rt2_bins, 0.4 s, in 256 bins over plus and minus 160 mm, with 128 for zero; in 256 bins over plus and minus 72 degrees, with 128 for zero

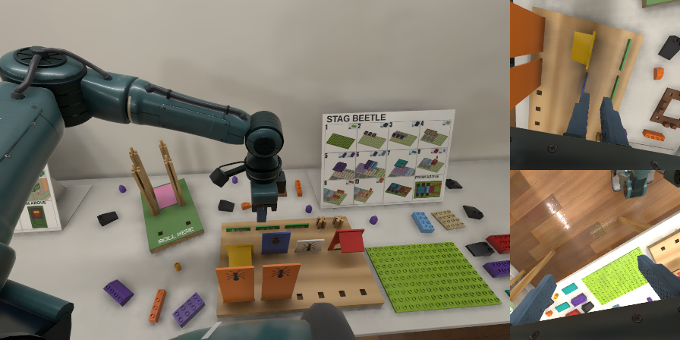R 271 -388 281, 1 1 -100, 0 100 1, 110. L 420 94 172, 0 0 -100, 94 33 0, 16. Base. Camera 110 22 582, 72 20 -66, 27 -96 0

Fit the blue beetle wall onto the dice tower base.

0 128 128 128 128 128 128 0 122 108 108 128 128 128 217 128 128 128
